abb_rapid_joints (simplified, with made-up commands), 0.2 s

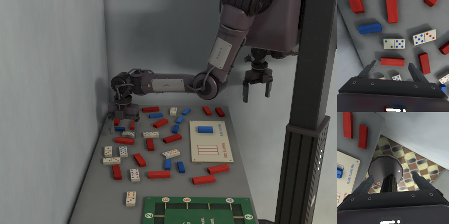R joints -58 -8 9 134 -14 -75 32, 166 -243 106, 0 0 -100, -49 -87 0, 110. L joints 15 -2 0 68 13 -83 92, 520 226 42, 0 0 -100, -97 -25 0, 90. Torso joints 860. Base. Camera -407 1426 813, 47 -78 -41, -85 -52 0
T_ROB_R: MoveAbsJ [-58.2,-7.5,8.9,133.6,-14.1,-74.7,31.7], v10, fine, tool0;
T_ROB_R: g_MoveTo 110.0;
T_ROB_L: MoveAbsJ [14.8,-1.7,-0.4,68.1,12.9,-82.8,92.3], v10, fine, tool0;
T_ROB_L: g_MoveTo 89.7;
Set_torso [860.0];
Set_base [0.0,0.0,0.0];

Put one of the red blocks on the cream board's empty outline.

T_ROB_L: MoveAbsJ [15.4,-2.0,0.2,65.6,12.9,-80.9,92.4], v60, fine, tool0;
Set_base [-0.1,0.1,0.0];
